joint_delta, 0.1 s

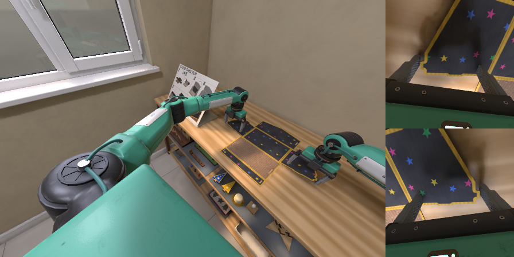R joints 81 29 -90 81 -96 81 -115, 673 -135 801, 1 6 -100, -22 -97 -6, 110. L joints 74 29 -73 59 77 -89 15, 758 258 801, -1 -7 -100, -21 -97 7, 110. Torso joints 547. Base. Camera 120 54 1344, 56 48 -68, 65 -76 0

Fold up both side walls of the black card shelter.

R500485501481501501496500 L501488500489498500501500 B500500500
